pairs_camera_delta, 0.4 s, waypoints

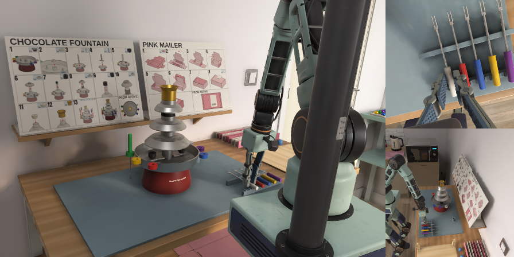R 194 172 1078, -12 92 38, 82 -13 56, 17. Base. Camera 1358, 5 -95 -29

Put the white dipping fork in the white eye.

position x=+0 y=+3 z=+1 rotation rx=+0.1 ry=+0.0 rz=+0.0
